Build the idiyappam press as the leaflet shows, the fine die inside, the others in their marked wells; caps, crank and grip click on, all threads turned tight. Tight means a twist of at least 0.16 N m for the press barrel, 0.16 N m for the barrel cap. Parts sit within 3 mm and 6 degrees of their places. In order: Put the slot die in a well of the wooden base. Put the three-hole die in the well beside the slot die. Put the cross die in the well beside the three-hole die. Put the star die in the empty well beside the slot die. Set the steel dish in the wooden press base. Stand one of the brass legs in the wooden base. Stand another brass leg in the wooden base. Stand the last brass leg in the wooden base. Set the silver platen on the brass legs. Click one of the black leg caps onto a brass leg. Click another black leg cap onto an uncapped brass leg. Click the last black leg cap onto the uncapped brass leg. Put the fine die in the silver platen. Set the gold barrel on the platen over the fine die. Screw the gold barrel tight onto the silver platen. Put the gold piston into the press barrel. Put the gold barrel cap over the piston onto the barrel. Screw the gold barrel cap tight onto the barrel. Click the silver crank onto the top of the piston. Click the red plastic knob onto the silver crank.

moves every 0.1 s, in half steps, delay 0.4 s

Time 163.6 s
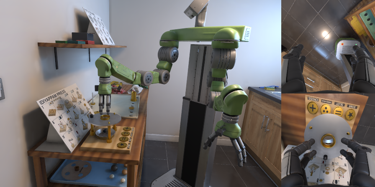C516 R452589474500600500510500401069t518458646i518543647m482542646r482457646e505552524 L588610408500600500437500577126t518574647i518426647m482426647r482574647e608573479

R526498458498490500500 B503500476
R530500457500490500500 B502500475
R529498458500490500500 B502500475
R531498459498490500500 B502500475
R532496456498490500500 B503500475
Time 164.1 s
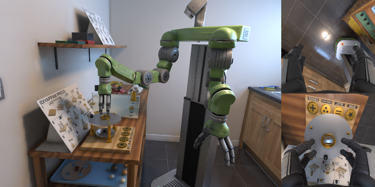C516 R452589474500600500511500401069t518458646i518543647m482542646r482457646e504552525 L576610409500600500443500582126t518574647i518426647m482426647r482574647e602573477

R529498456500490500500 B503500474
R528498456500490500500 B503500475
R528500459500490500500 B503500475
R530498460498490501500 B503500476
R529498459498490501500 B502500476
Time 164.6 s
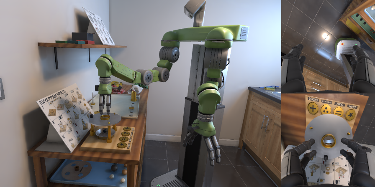C516 R452589474500600500510500401069t518458646i518543647m482542646r482457646e504551525 L563610410500600500451500587126t518574647i518426647m482426647r482574647e596573476

R527498461497490499500 B502500477
R525496464500492500500 B502500477
R525498465500492500500 B502500478
R525500465500492500500 B502500480
R524498469498492501500 B502500481
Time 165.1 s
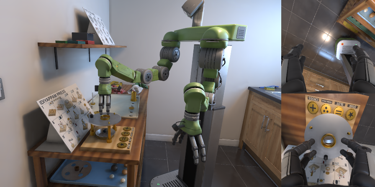C516 R452590474500600500510500401069t518458646i518543647m482542646r482457646e504550526 L551610412500600500459500591126t518574647i518426647m482426647r482574647e589573475

R521496472498494501500 B502500482
R521498473500494500500 B502500483
R520498476500494500500 B502500484
R517500479500494500500 B502500486
R515498480498494501500 B501500488
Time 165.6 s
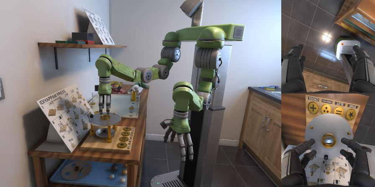C516 R452589474500600500510500401069t518458646i518543647m482542647r482457646e504548527 L540610415500600500466500594126t518574647i518426647m482426647r482574647e583573475

R513498482 B501500489
R512498487500496500500 B501500490
R509496491 B501500493
R508498494 B500500495
R507500496 B500500496
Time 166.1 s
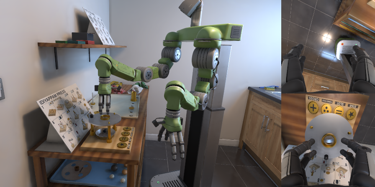C516 R451589474500600500510500401069t518458646i518543647m482542646r482457646e504547527 L534610418500600500471500596126t518574647i518426647m482426647r482574647e578573476

R504498500498498501500
hold
hold
R502498504
hold
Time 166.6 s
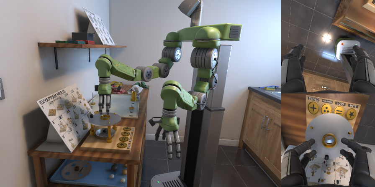C516 R451589475500600501509501400069t518458646i518543647m482542647r482457646e505546527 L530610419500600500473500596126t518574647i518426647m482426647r482574647e577573476

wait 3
R502510499t500502500i500498500m500498500r500502500
R503524496t500505500i500495500m500495500r500505500
R503534496t500505500m500495500r500505500
R503538501t500505500i500495500m500495500r500505500
R504534503t500505500i500495500m500495500r500505500
R502524504t500505500i500495500m500495500r500505500
Rt500505500i500495500m500495500r500505500
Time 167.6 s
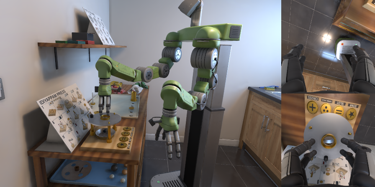C516 R452592474500600500510500401066t518459646i518541647m482541647r482459646e505548527 L530610419500600500473500596126t518574647i518426647m482426647r482574647e576573476

R502502504t500505500i500495500m500495500r500505500
Rt500505500i500495500m500495500r500505500
Rt500505500i500495500m500495500r500505500
Rt500505500i500495500m500495500r500505500
Rt500499500i500495500m500495500r500505500
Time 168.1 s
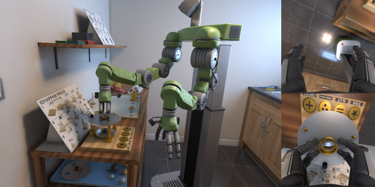C516 R452599473500600500510500401051t518467646i518534647m482534647r482466646e505551527 L530610419500600500473500596126t518574647i518426647m482426647r482574647e576573476

Rt500499500i500495500m500499500r500501500
Rt500507498i500491498m500491498r500509498
Rt500521493i500473490m500473490r500528490
Rt500532487i500458479m500458479r500543479
Rt500534485i500455475m500454475r500546475
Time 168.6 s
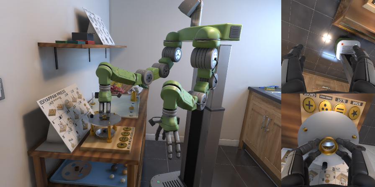C516 R452599473499600500510500401041t518471647i518528647m482528647r482472647e505551528 L530610419500600500473500596126t518574647i518426647m482426647r482574647e576573476

Ri500455475r500544476
Rt499531485
hold
R502496504
R501496506
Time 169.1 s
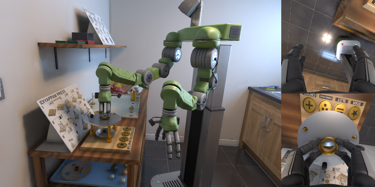C516 R452599473500600500510500401034t520476646i518525646m482525646r482475646e505551528 L530610419500600500473500596126t518574647i518426647m482426647r482574647e576573476

hold
R502496504
hold
hold
hold
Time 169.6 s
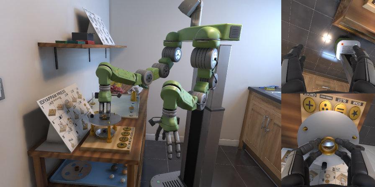C516 R451599474500600500510500401034t520476646i518525646m482525646r482475646e505552528 L530610419500600500473500596126t518574647i518426647m482426647r482574647e576573476

R502484504
R502474504
R502464504500500500500
R502460504
R502456504
R504462503
Ri501456476m501456475r501543476
Ri501455475m501456475r501543476
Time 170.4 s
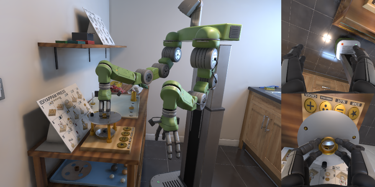C516 R451596474500600500510500401034t520476646i518525646m482525646r482475646e505550528 L530610419500600500473500596126t518574647i518426647m482426647r482574647e576573476

hold
R502492504i501456475m501456475r501543476
Ri501456475m501456475r501543476
Ri501456475m501456475r501543476
Ri501456476m501456475r501543476
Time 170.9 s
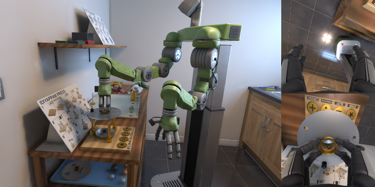C516 R452590474500600500510500401034t520476646i518525646m482525646r482475646e505547527 L530610419500600500473500596126t518574647i518426647m482426647r482574647e577573476

Ri501456476m501456475r501543476
Rt498531485i502456476m501456475r502543476
Ri502456476m502456475r502543476
Ri502456476m502456475r502543476
R503494514i502456476m502456476r502543476
R504494528i502456476m502456476r502543476
R507494546i502456476m502456476r502543476
R507494560i502456476m502456475r502543476
R509494570i502456476m502456475r502543476
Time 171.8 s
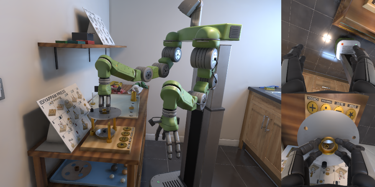C516 R451590474500600500510500401034t520476646i518525646m482525646r482475646e505546527 L530610419500600500473500596126t518574647i518426647m482426647r482574647e577573476

R510494577i502456476m502456475r502543476
R511494578i502456476m502456475r502543476
R509496579i502456476m502456475r502543476
R509496579i502456476m502456475r502543476
R509496579i502456476m502456475r502543476
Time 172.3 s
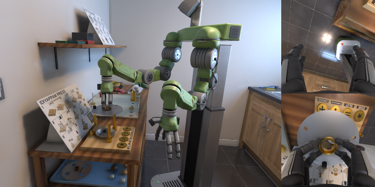C516 R453590487500600500510500401034t520476646i518525646m482525646r482475646e507552535 L530610419500600500473500596126t518574647i518426647m482426647r482574647e577573476

R509496579i502456476m502456475r502543476
R509496579i502456476m502456475r502543476
R509496579i502456476m502456475r502543476
R509496579i502456476m502456476r502543476
R508496573i502456476m502456476r502543476
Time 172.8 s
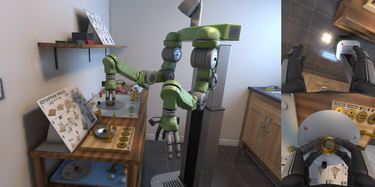C516 R454590507500600499510499401034t520476646i518525646m482525646r482475646e513555548 L530610419500600500473500596126t518574647i518426647m482426647r482574647e576573476

R507496564i503456476m503456475r503543476
R506496549i503456476m503456475r503543476
R506496536i503456476m503456475r503543476
R503494519t498531485i503456476m503456476r503543476
Ri503456476m503456476r503543476
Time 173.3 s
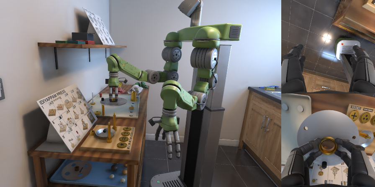C516 R456590526500600499510499401034t520476646i518525646m482525646r482475646e519556559 L530610419500600500473500596126t518574647i518426647m482426647r482574647e576573476

R503496501i503456476m503456476r503543476
Ri503456476m503456476r503543476
Ri503456476m503456476r503543476
Ri503456476m503456476r503543476
Ri503456476m503456476r503543476 L499496503500504500500t500496500i500504500m500504500r500496500
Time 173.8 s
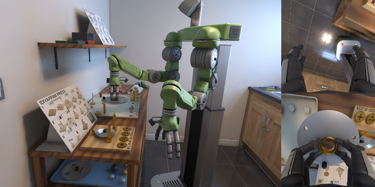C516 R457590532500600500510500401034t519476646i518525646m482525646r482475646e522555563 L530610419500600500473500596126t518574647i518426647m482426647r482574647e576573476

Ri503456476m503456476r503543476 L493494508500518500500t500490500i500510500m500510500r500490500
Ri503456476m503456476r503543476 L484490513500532500500t500488500i500512500m500512500r500488500
Ri503456476m503456476r503543476 L479490516500540500500t500490500i500511500m500511500r500489500e495490498
Ri503456476m503456476r503543476 L479492516500540500500t500493500i500511500m500511500r500489500
Ri503456476m503456476r503543476 L480494518500540500500t500494500i500511500m500511500r500489500
Ri503456476m503456476r503543476 L479494516500538500500t500495500i500511500m500511500r500489500
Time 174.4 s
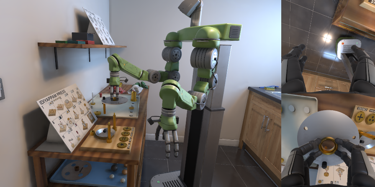C516 R457590532500600500510500401034t519476646i518525646m482525646r482475646e522555563 L529610420500600500481500598118t518567647i518433647m482433647r482567647e576572476

Ri503456476m503456476r503543476 L479492516501538502500t500494500i500511500m500511500r500489500
Ri503456476m503456476r503543476 L479492516501538502500t500493500i500511500m500511500r500489500
Ri503456476m503456476r503543476 L480494518500540500500t500492500i500511500m500511500r500489500
Ri503456476m503456476r503543476 L480494518500540500500t500492500i500512500m500512500r500488500
Ri503456476m503456476r503543476 L479494516500538500500t500491500i500512500m500512500r500488500
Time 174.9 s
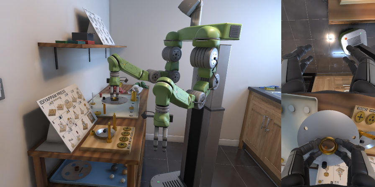C516 R457590532500600500510500401034t519476646i518525646m482525646r482475646e522555563 L523608424501600500517500599090t518556647i518449647m482449647r482551647e574571475

Ri504456476m504456476r504543476 L479492516501538502500t500491500i500512500m500512500r500488500
Ri504456476m504456476r504543476 L480492518501538502500t500491500i500505500m500505500r500495500
Ri504456476m504456476r504543476 L480492518500540500500t500489500i500506500m500506500r500494500
Ri504456476m504456476r504543476 L480494518498540501500t500488500
Ri504456476m504456476r504543476 L479494516501538502500t500493498i500513497m500513497r500487497
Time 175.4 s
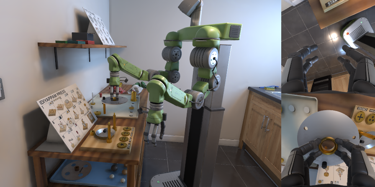C516 R457590532500600500510500401034t519476646i518525646m482525646r482475646e522555563 L516607428501600500551500586062t518543647i518466647m482466647r482534647e572571475

Ri504456476m504456476r504543476 L480492518500538500500t500499500i500501500m500501500r500499500
Ri504456476m504456476r504543476 L480492518500538500500t500498500i500499500m500499500r500501500
Rt498531485i504456476m504456476r504543476 L480492518500538500500t500497501
Ri504456476m504456476r504543476 L480494518500538500500
Ri504456476m504456476r504543476 L480494518501540502500
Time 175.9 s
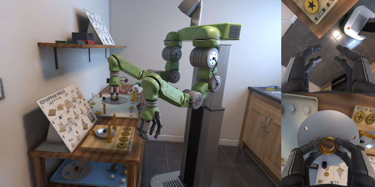C516 R457590532500600500510500401034t519476646i518525646m482525646r482475646e522555563 L511605432500600500578500563036t518529646i518477646m482477646r482523646e569571474

Ri504456476m504456475r504543476 L482494517501540502500
Ri504456476m504456475r504543476 L481492515500538500500
Ri504456476m504456475r504543476 L480492518500538500500
Ri504456476m504456476r504543476 L480492518500538500500
Ri504456476m504456476r504543476 L480492518501538502500
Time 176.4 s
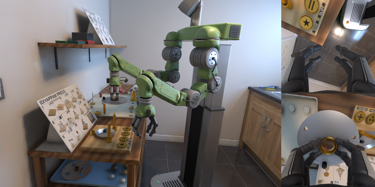C516 R457590532500600500510500401034t519475646i518525646m482525646r482475646e522555563 L504604437500600500595500531037t518526647i518474646m482474646r482526647e566569474

Ri504456476m504456475r504543476 L481492519501540502500
Ri504456476m504456475r504543476 L482492517498540501500
Ri504456476m504456475r504543476 L482492517498538501500
Ri504456476m504456476r504543476 L481494519500538500500
Ri504456476m504456476r504543476 L481494519500538500500
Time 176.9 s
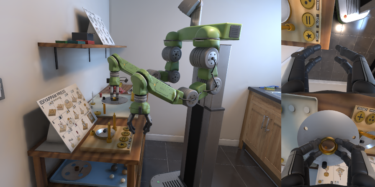C516 R457590532500600500510500401034t519475646i518525646m482525646r482475646e522555563 L499602441500600500600500497037t518526647i518474646m482474646r482526647e563568474

Ri504456476m504456475r504543476 L480492518500538500500
Ri504456476m504456475r504543476 L482492517501540502500
Ri504456476m504456475r504543476 L483492518501540502500
Ri504456476m504456475r504543476 L483492518500538500500
Ri504456477m504456476r504543476 L481492519500538500500
